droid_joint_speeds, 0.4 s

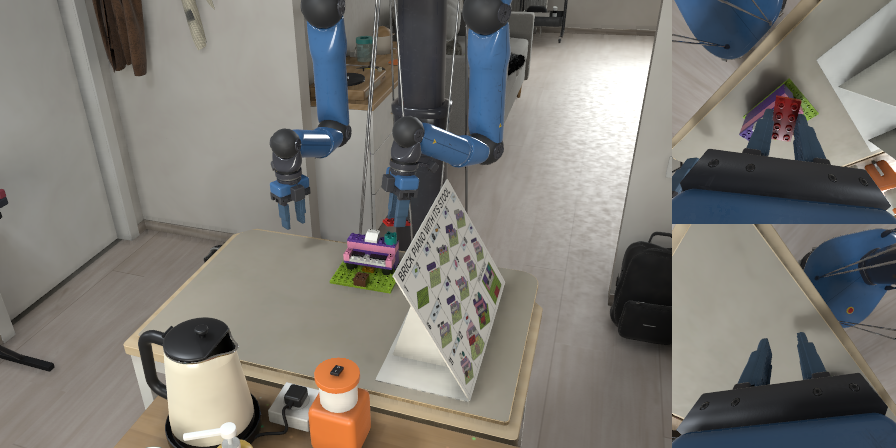R joints 0 -10 122 0 -112 -60, 362 -215 98, 0 0 -100, -87 49 0, 37. L joints -28 -10 130 0 -110 -22, 353 72 145, 17 -8 -98, 75 66 7, 31. Torso joints 735. Base. Camera 1712 520 938, -79 -36 -49, -38 92 -6

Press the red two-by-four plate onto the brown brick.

[0.00, 0.00, 0.00, 0.00, 0.00, 0.00, 0.60, 0.01, 0.66, -0.92, 0.01, 0.10, -1.07, 1.00, 0.000, 0.000, 0.000, 0.000]
